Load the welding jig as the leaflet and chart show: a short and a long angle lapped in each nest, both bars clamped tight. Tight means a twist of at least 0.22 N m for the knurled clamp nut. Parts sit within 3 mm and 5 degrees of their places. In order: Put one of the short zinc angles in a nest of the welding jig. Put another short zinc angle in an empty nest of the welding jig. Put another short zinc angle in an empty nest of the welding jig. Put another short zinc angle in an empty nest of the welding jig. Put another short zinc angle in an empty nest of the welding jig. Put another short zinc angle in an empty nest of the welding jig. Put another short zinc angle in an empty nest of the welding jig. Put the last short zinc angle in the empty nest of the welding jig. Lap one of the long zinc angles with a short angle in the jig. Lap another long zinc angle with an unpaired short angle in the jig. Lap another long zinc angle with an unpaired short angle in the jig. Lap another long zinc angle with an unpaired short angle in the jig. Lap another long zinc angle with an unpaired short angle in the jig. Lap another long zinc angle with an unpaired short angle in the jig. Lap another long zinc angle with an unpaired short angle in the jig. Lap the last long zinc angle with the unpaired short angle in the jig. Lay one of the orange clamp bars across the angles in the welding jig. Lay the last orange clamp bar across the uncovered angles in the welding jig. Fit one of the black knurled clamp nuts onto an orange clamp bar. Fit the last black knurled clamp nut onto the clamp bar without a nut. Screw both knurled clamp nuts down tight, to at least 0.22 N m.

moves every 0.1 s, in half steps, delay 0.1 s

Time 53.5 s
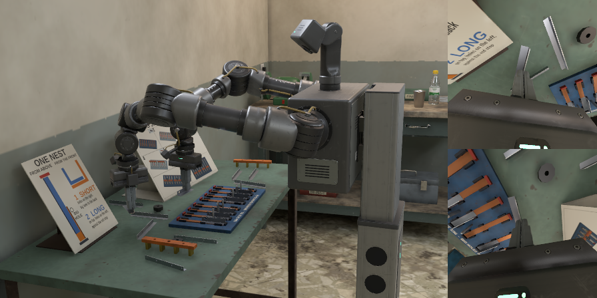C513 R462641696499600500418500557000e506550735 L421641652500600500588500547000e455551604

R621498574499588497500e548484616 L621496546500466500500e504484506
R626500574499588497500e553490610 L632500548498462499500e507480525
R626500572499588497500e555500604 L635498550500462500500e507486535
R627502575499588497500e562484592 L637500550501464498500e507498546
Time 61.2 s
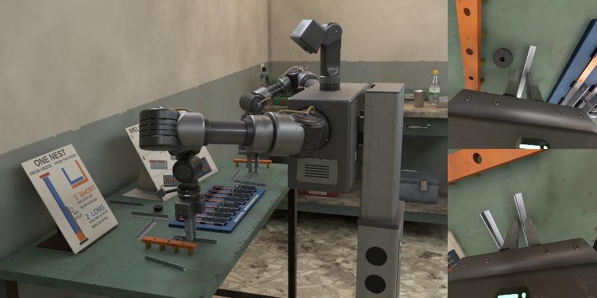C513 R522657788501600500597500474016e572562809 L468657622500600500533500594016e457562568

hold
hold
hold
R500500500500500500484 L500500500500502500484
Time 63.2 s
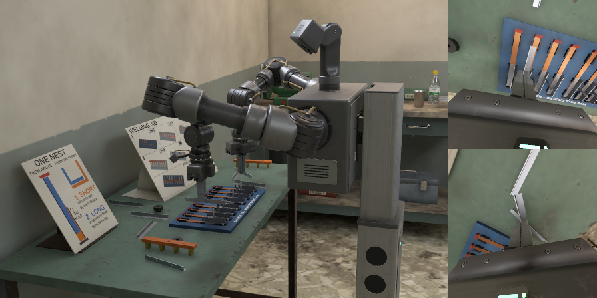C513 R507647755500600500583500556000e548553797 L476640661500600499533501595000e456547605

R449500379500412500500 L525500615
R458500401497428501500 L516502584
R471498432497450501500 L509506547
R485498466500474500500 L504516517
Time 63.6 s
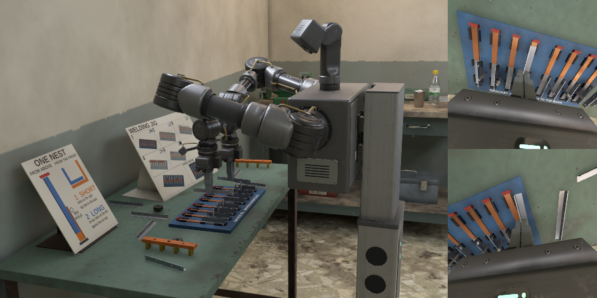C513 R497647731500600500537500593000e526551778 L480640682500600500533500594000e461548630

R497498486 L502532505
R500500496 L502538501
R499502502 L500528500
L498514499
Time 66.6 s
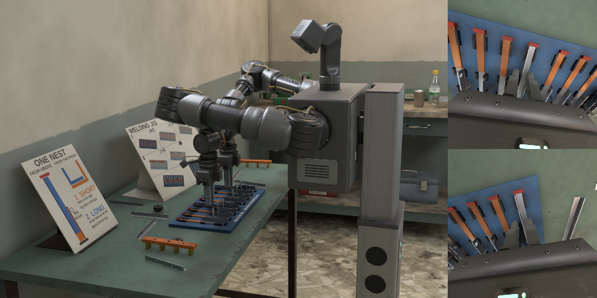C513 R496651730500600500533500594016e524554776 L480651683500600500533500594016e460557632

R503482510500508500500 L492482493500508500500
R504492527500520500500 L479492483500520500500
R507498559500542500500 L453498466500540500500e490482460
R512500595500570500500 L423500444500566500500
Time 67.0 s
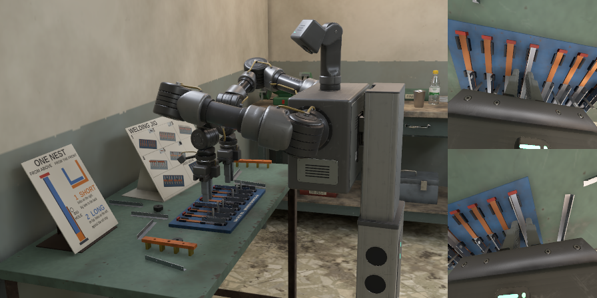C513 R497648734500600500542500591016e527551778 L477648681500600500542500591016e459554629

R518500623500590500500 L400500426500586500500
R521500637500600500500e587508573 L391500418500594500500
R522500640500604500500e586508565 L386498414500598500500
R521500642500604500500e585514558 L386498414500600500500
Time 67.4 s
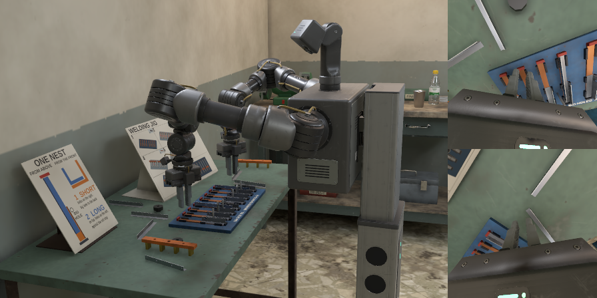C513 R500648759500600500588500548016e541553792 L457648666500600500585500552016e456550614

R519500630500594500500e571514543 L393498418500596500500
R517500614501584498500 L400500426499588502500e496504445
R512500584502562501500 L422500443499568502500e496512457
R507500548502534501500 L452502464500540500500e496512477
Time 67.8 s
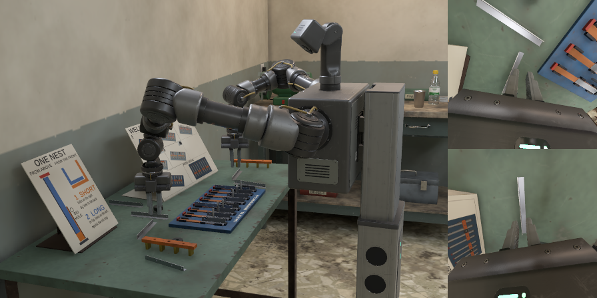C513 R504648784500600499599500485016e556556802 L436648650500600500600500490016e455549600

R503506519500514500500 L479508483500520500500e497512492
R502518505 L493518495e495520496
R500524500 L500524500e494526498
R498520499 L502520501
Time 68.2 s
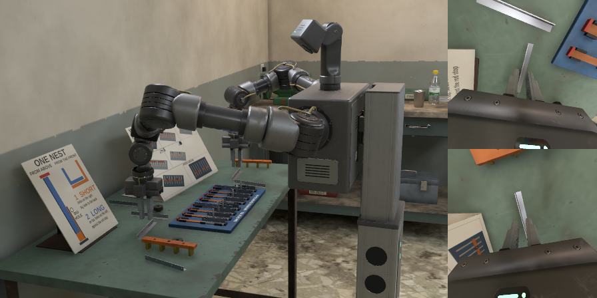C513 R505650788500600499597500475016e559557804 L431650647500600500597500477016e454552597

R498512499 L500512500
hold
hold
hold
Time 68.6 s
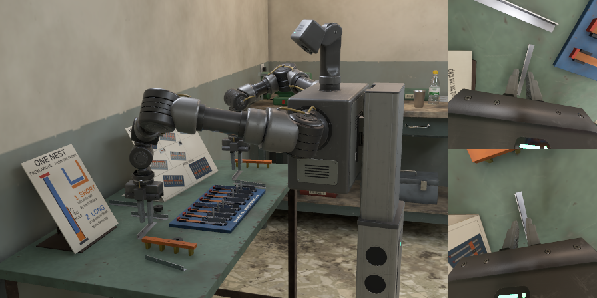C513 R504652788500600499597500475016e559559804 L431652647500600500597500477016e454554597

R500508500 L500508500
R500516500 L500518500
R500522500 L500524500
R500520500 L500522500
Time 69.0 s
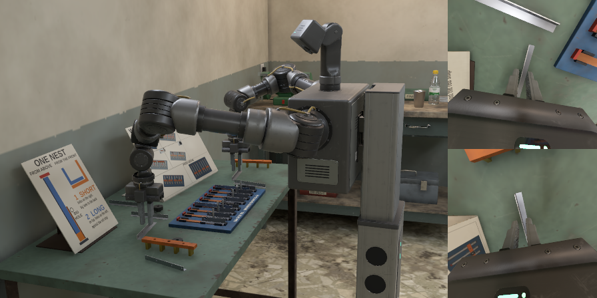C513 R504655788500600500597500475016e558560804 L431655647500600500597500477016e453556597

R501516498 L500514500
R501508498502500501500 L500508500
R500504500
hold
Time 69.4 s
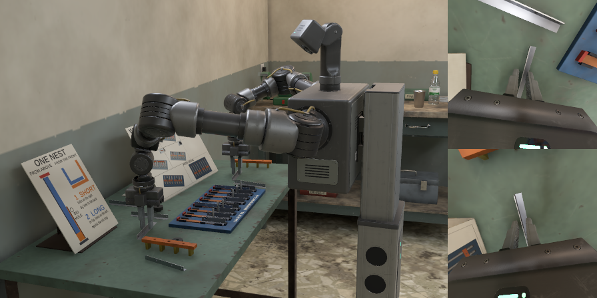C513 R504657788500600500597500475016e558562804 L431657647500600500597500477016e453558598

hold
hold
R500498500500500500484 L500500500500500500484
hold
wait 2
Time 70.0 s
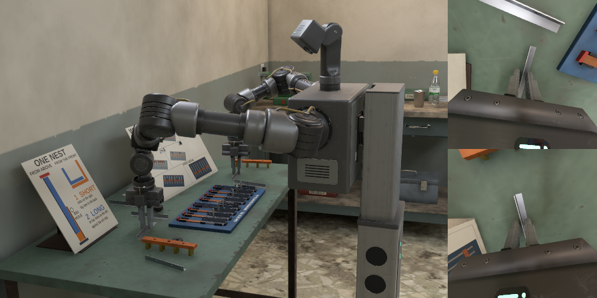C513 R504657788500600500597500475005e558562804 L431657647500600500597500477006e453558598

hold
hold
R501492498 L502492501
R501480498 L502478501
R500454489500494500500 L508452501500492500500
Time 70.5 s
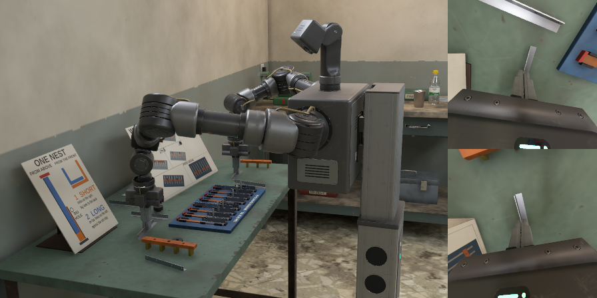C513 R504657788500600500597500475000e558562804 L431657647500600500597500477000e453558598

R496422473500486500500 L522422504500478500500
R491416442500470500500 L546416514500454500500
R484436405501450498500e459450468 L575436523500426500500
R478466377501436498500e435462457 L595466532500406500500
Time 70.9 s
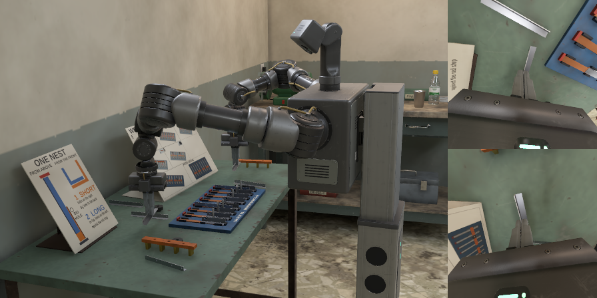C513 R503644783499600500599501485000e558555802 L436644649500600500600500493000e455550595

R473488369501430498500e425474451 L600488536500398500500
R474498367498430499500e420484442 L602500536499396497500
R472500364498428499500 L606502536499392497500
R475500363498426499500 L599500533500400500500e503494546
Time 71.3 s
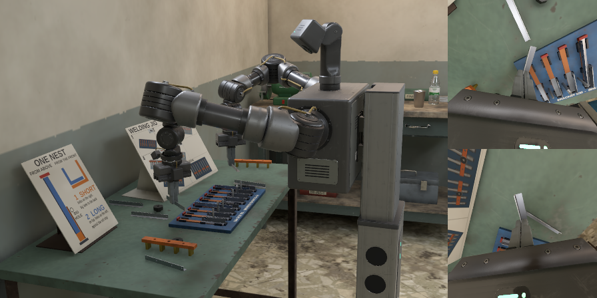C513 R498640757500600501595500532000e543548792 L455640655499600500581500558000e455549598

R476500361500426500500 L578498525500420500500e509476547
R476498361500428500500 L553502517501446498500e509480536
R475498363500430500500 L527506509501472498500
R476500376498436499500 L507518503
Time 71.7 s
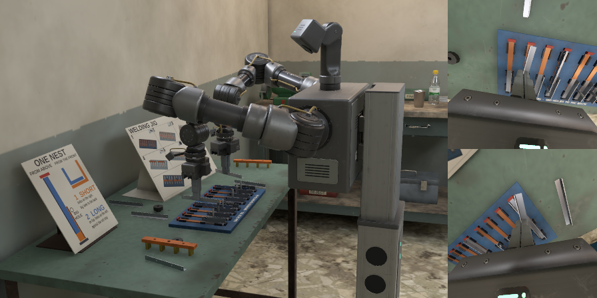C513 R493640729500600501566499575000e525546774 L472640661499600500537500593000e456547607

R482500405498450499500 L500532500
R489502442497468501500 L500538500
R495506474 L501528503
R499516493499496502500 L501514503
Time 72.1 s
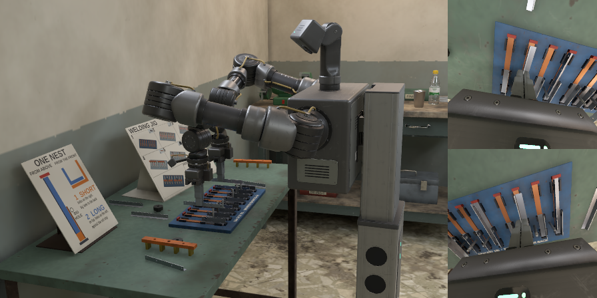C513 R490640709500600500534499594000e515546759 L473645661500600500533500594000e455551609

R500532500
R500538500
R499528502
R502514501
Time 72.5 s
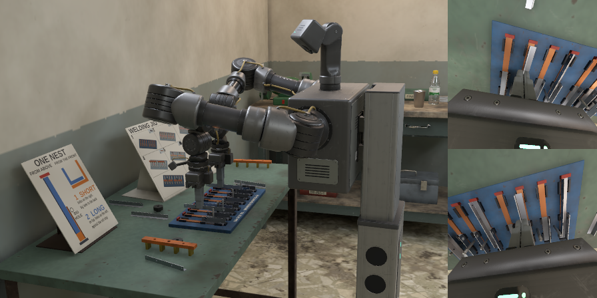C513 R489645708500600500533500594000e513550758 L473647661500600500533500594000e455553609

R502504501
hold
hold
hold
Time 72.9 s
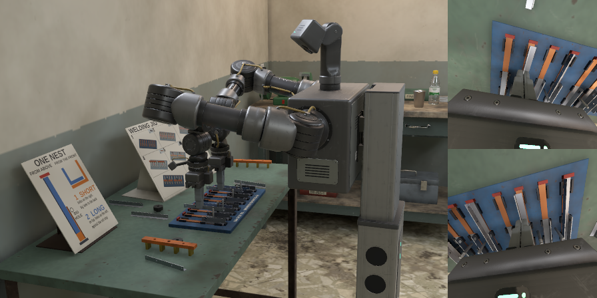C513 R489647708500600500533500594000e513552758 L473647661500600500533500594000e455552609

R498506499e499498497 L500506500
R498512499 L500512500
R500516500 L500518500
R502520501 L500520500
R502520501 L502518501
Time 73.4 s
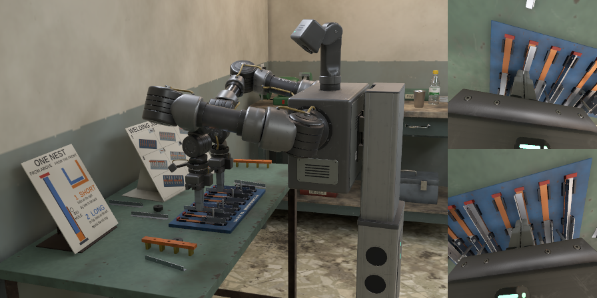C513 R489649708500600500533500594000e512552757 L473649661500600500533500594000e454554609

R499516502 L501516503
R499512502 L501512503
R499510502 L499510502
R499506502 L497506501
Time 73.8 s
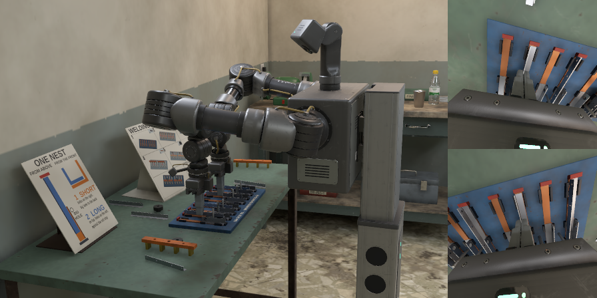C513 R489653708500600500533500594000e512555757 L473653661500600500533500594000e454557610

R497504501
L500502500
hold
hold
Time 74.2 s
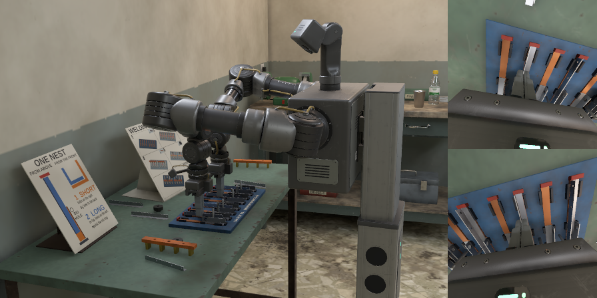C513 R489654708500600500533500594000e512556757 L473654662500600500533500594000e454558610

R500502500500500500516 L500500500500500500516
hold
hold
hold
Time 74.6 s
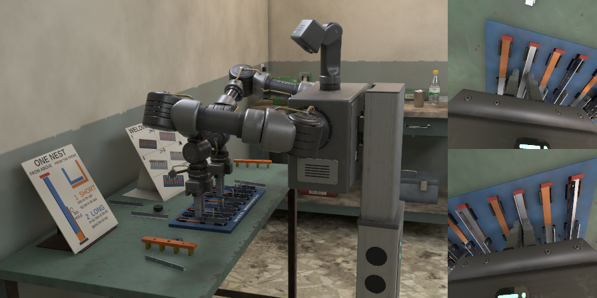C513 R489654708500600500533500594014e512556757 L473654662500600500533500594016e454558610

R502498501 L500498500
R502484501 L500484500
R500472500 L500472500
R500468500 L500470500
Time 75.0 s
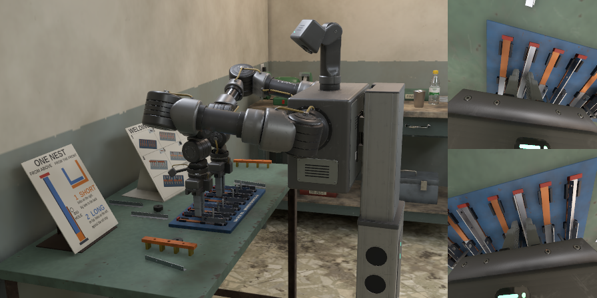C513 R489652708500600500533500594016e512555757 L472652662500600500533500594016e454557610

R504474501 L497478501
R511486515501502498500 L483486504
R523496533501504498500 L461494510
R545500565500508500500 L425500522e502496505
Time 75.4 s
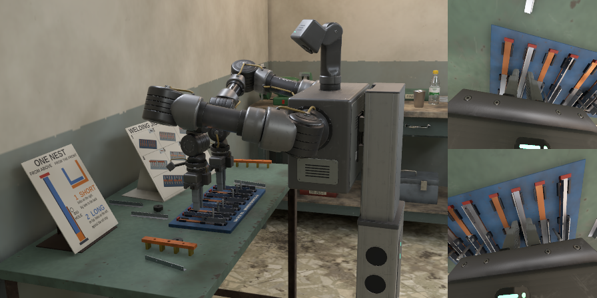C513 R490648710500600500534500594016e513552759 L470648662500600500533500594016e455554609

R564500592500512500500e558494592 L393502531
R578500611500516500500e576492606 L373500538
R581500614498516499500e590496605 L372500539
R582502612500516500500e600500605 L385500534
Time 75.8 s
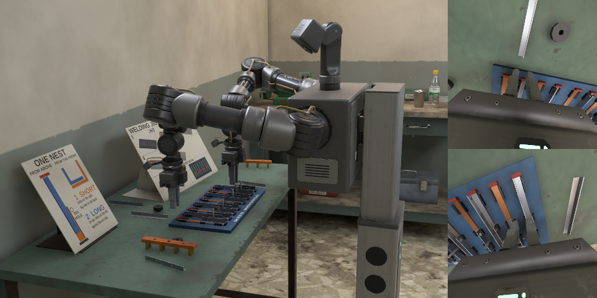C513 R504648729500600500542500591016e524551775 L449648668500600500533500594016e455553612

R576500606500514500500e604504591 L408498526
R562500583501510498500e588504572 L445498515
R543502558501508498500e563506547 L476502506499498502500
R522510530 L493512501
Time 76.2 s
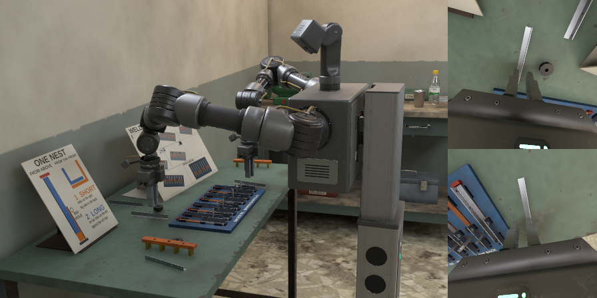C513 R518648749500600499550501587016e544551794 L433648673500600500533500594016e456555620

R509520510 L498524499
R500522500 L498524499
R498518499 L500518500
hold
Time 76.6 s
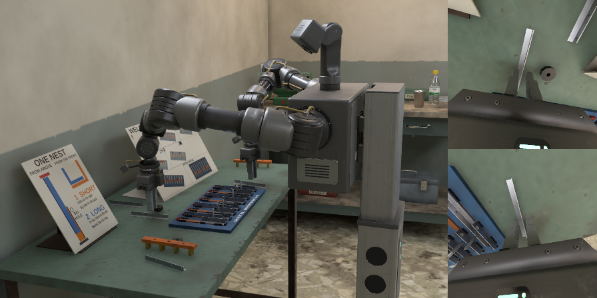C513 R519652751500600500551500586016e548554797 L432652673500600500532500595016e456558622

L502502501
hold
hold
hold
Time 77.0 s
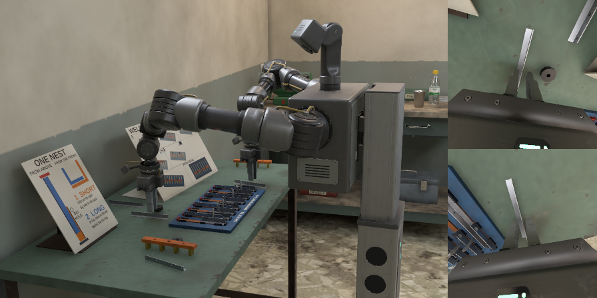C513 R520652751500600500551500586016e547555797 L432652673500600500532500595016e456559622

R500510500 L500508500
R500518500 L501516498
R500522500 L501522498
R500520500 L500522500
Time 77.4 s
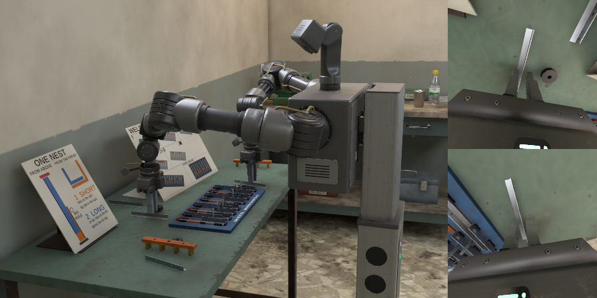C513 R520655751500600500551500586016e547556797 L432654673500600500532500595016e456560622

R500514500 L500516500
R500510500 L500508500
hold
L500502500
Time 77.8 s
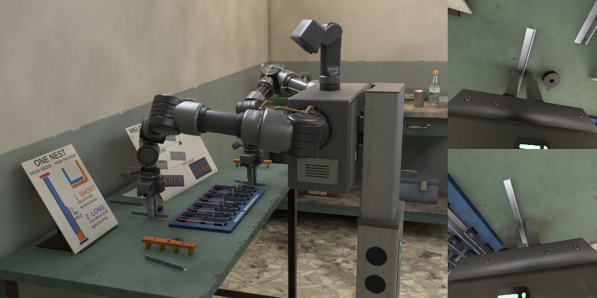C513 R519658751500600500551500586016e546559797 L432657673500600500532500595016e456562622

hold
hold
hold
R501500498500500500484 L502498501500500500484
hold
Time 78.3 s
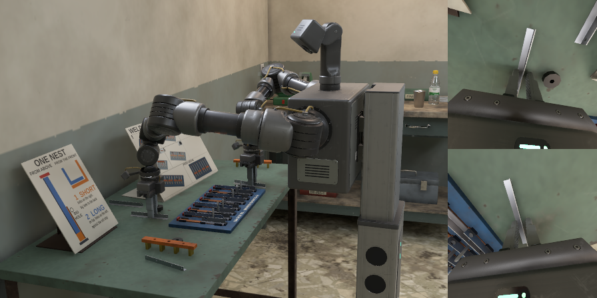C513 R519658751500600500551500586016e546559797 L432658673500600500532500595016e456562622

L500500500
hold
hold
hold
R500490500 L501492498
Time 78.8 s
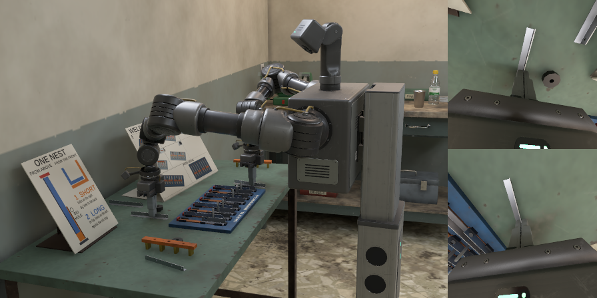C513 R519658751500600500551500586000e546559797 L432657673500600500532500595000e456562622

R500476500500498500500 L502478501
R501458498500486500500 L510458506502488501500
R503444497500466500500 L524440516502466501500
R502448494500440500500e510456496 L543444528500440500500
